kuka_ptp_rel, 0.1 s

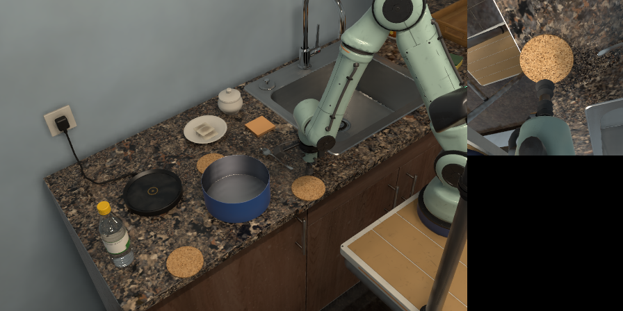R joints -16 26 23 140 -32 19 165, 602 125 74, 1 1 -100, 99 -11 1, 40. Camera -184 829 1108, 64 -37 -67, -57 -82 -9

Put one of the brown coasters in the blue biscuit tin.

PTP_REL {A1 -1.25, A2 0.14, A3 -1.34, A4 0.19, A5 -0.81, A6 -0.45, A7 0.83}
